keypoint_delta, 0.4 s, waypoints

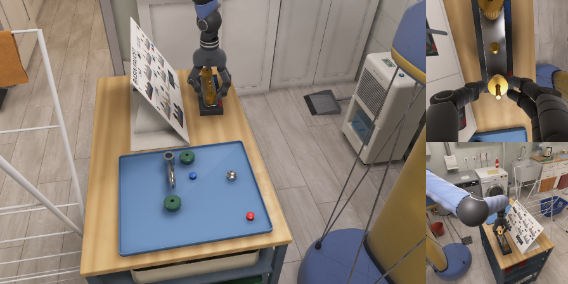R -9 759 1062, 1 100 0, 100 -1 -4, 44, tips 0 -34 177, 15 33 178, -15 33 178. Camera 837, 0 69 73, 100 0 0

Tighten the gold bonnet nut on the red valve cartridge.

R501499498510500453485501549t500500500i500500500m500500500
